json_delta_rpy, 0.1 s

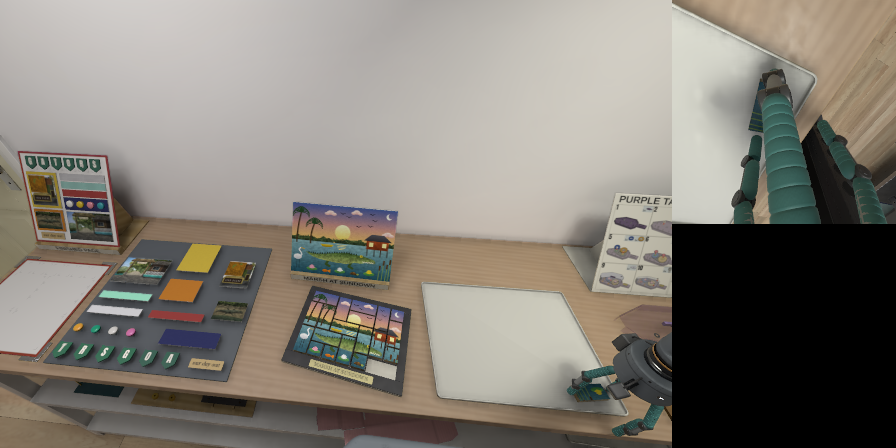R 317 -385 25, 0 1 -100, -35 -94 0, 93. Base. Camera 23 178 776, 73 8 -67, 11 -99 0

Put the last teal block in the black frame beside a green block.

{"arm": {"grip": 0.64}}
